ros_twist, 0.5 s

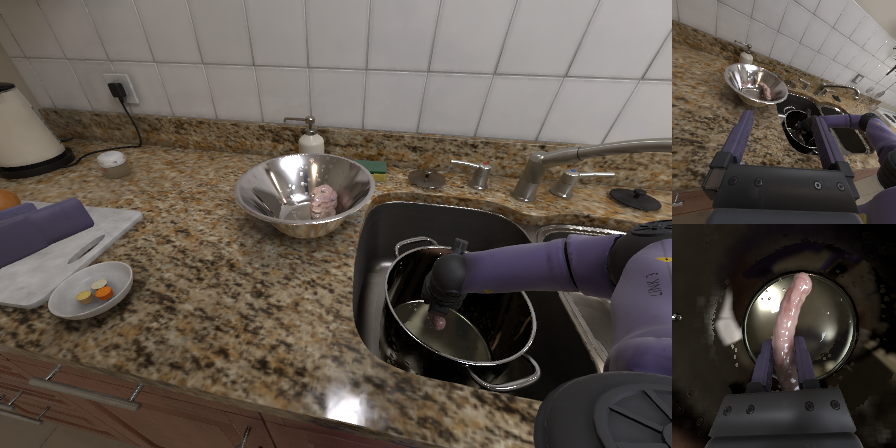R 294 -426 799, 22 -35 -91, -84 -55 0, 23. L 326 27 1189, 50 -86 -10, -81 -50 30, 68. Head -34 38. Camera 115 -50 1291, 65 -44 -62, -56 -83 0

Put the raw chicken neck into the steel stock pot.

right_twist: {linear: {x: -0.001, y: -0.001, z: -0.189}, angular: {x: 0.00, y: -0.01, z: 0.00}}
right_gripper: {position: 0.017}
left_twist: {linear: {x: 0.000, y: 0.000, z: 0.000}, angular: {x: 0.00, y: 0.00, z: 0.00}}
left_gripper: {position: 0.068}
head: {pan: 0.00, tilt: 0.00}
